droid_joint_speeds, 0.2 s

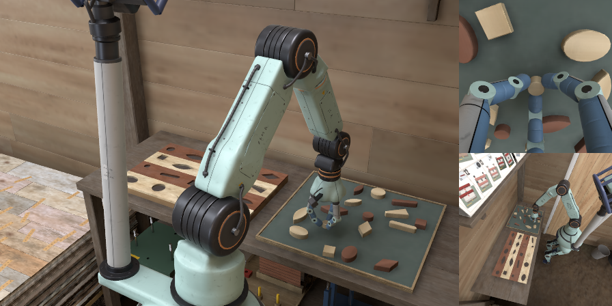R joints 11 28 116 2 28 -68, 414 -86 56, 0 -1 -100, 57 82 0, 17, tips 0 -15 147, 15 8 147, -15 9 147. Torso joints 286. Base. Camera -691 -475 904, 74 47 -48, 52 -85 -3

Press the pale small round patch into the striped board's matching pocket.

[-0.35, -0.23, 0.20, -0.10, 0.02, 0.33, 0.98, 0.000, 0.000, 0.000, 0.000, 0.000, 0.000, 0.000, 0.000, 0.000, 0.000, 0.000, 0.000, 0.00]
